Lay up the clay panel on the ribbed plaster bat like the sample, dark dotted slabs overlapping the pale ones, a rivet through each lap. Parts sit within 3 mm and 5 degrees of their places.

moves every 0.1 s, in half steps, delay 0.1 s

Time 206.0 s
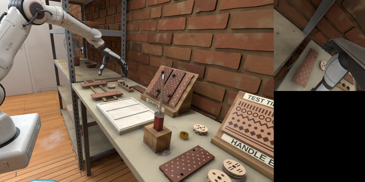C519 R458568531503600492584502554136t521468665i530665666m506666667r482666662l461659638e393481419

R494508513
R497500503
hold
hold
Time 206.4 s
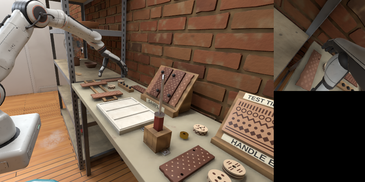C519 R457570533503600493584501554136t521468665i530665666m506666667r482666662l461659638e393482421

hold
hold
R499496496
hold
R499496496
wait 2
R498516501
R496536501501498497500
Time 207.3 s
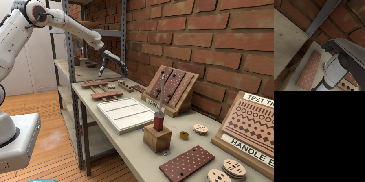C519 R457572533504600493584501554136t521468665i530665666m506666667r482666662l461659638e393482421

R496542501
R497532499500500500500
R499524498
R499520498
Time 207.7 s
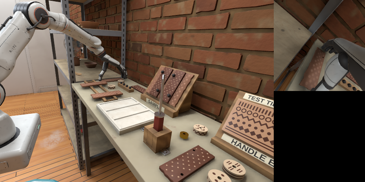C519 R457579533504600493584500554136t521468665i530665666m506666667r482666662l461659638e394484423

R499510498
hold
hold
R499506496500500500500t500502502i500498502m500498502r500497502l499494504
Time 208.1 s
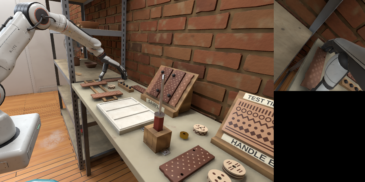C519 R457579534505600494584499554136t521468665i530665666m505665667r482666662l461658638e394484423

Rt500508506i500492506m500493506r500491506
Rt500508505i500498501m500501500r500495504l499501500
Rt500507502i500498500m500498500r500496503l499505497
Rt500512503i500497500m500495500r500498502l499504497
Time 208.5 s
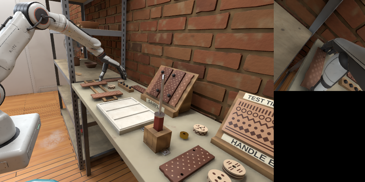C519 R457579534505600494584499554136t521470668i530662668m505665668r482660667l460654641e394484423

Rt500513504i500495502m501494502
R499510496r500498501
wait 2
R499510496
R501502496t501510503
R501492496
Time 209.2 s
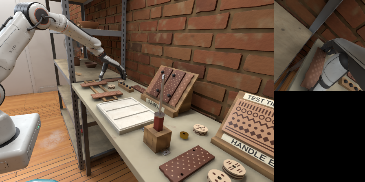C519 R457579534504600494584500554136t521473668i530659669m506663669r482657669l460654641e394484423

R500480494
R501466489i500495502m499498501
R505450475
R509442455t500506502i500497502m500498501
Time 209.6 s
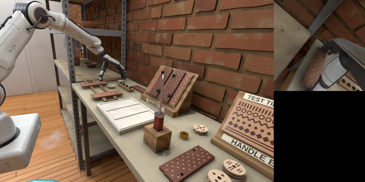C519 R458573531505600494584499554136t522481671i530656671m505660670r482657669l460654641e393481419

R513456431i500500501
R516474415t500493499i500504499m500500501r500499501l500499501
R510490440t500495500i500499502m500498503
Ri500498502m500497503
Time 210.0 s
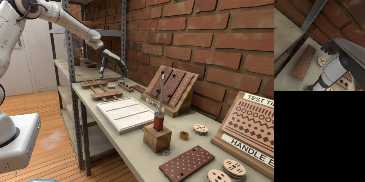C519 R460567518505600494584499554136t521480671i530658671m506659671r482657669l460654641e391473408

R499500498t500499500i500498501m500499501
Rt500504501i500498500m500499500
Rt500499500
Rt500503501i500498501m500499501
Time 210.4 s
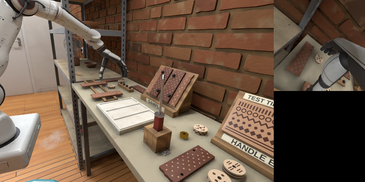C519 R461567517505600494584499554136t522479672i530655672m506657673r482656670l460653642e391473408

R499498503t500499500i500501500m500501500r500501499l500501499
R497500509t496495497i500505497m500505497r500506496l500505496
R494504525t500490494i500509494m500508494r500508494l500509493
R492506540500498500500t501489493i500509494m500507494r500509494l500508494
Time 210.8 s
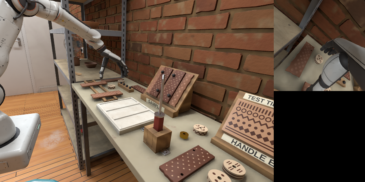C519 R460567519505600494584500554136t520476670i530657671m506660672r482659667l460656639e392474410

R491508549t502493496l500505496
R491506551m500502499
R493504542
R493502530
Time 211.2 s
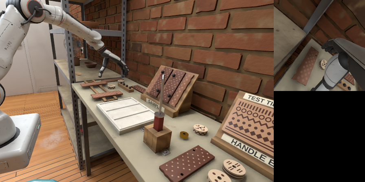C519 R459569530504600493583500555136t521468665i530665666m506666667r482666662l460663634e393480419

R496500514503498501500
R499498504
hold
hold
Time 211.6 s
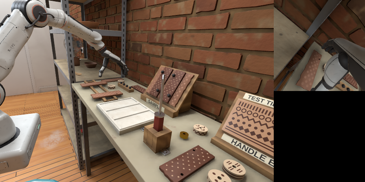C519 R458569533504600493583500556136t521468665i530665666m506666667r482667662l460663634e394482420

R499518496
R499538498499500498500
R499542498
R497532499500500500500
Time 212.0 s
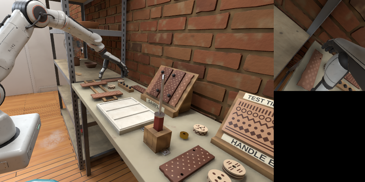C519 R458575533504600493583500556136t521468665i530665666m506666667r482667662l460663634e394483422

R499524496
R499522496
R499512498
hold
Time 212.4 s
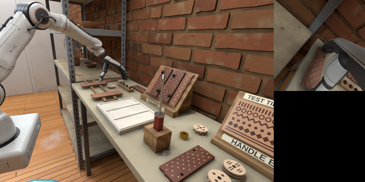C519 R458579533505600494583499556136t521467665i530665666m505666667r482667662l460663634e394484422

hold
Rt500503501i500498502m501498502r500496503l500499501
Rt501506503i500492506m501492506r500494504l500493506
Ri500490507m501490507r500494504l500490508
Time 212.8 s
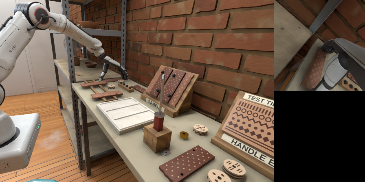C519 R458579533505600494583499556136t521468666i530663668m505665668r482663665l460661636e394484422

Ri500494504m500495504r500494504l500495504
Rt500504502i500495503m500493504r500495503l500496503
Ri500497501m501492503
Rt500505503
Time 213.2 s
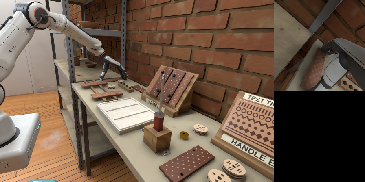C519 R458579534506600495583498556136t521470667i530658672m505663672r482657669l460654642e394483422

Rt500504502
Ri500495502m501494501r500495503l500496503
Rt500509502i500493503m501493501
Rt500511503i500491503
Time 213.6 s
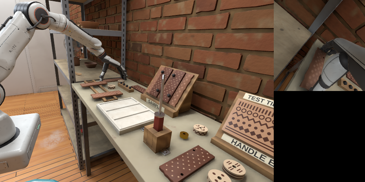C519 R458579534506600494583498556136t521471668i530658672m505662671r482653671l460650644e394484422

Ri500491503
Ri500489504m500493502r500499500l500499501
hold
hold
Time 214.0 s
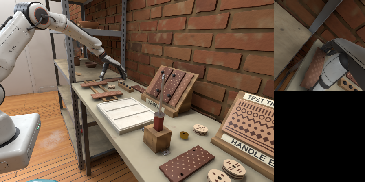C519 R458578534505600494583499556136t521474669i530658672m505661671r483651672l460648645e394484422

R498512494
R498508494
R498504494
R498498494
R498492494
R499488496
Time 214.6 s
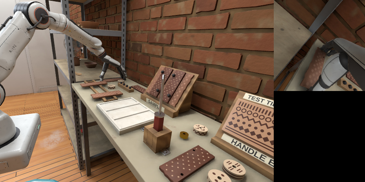C519 R458578533505600494583500556136t522475669i530659672m505659672r483651672l460647646e394483422

R499480498
R499474498
R499472498
R499472498
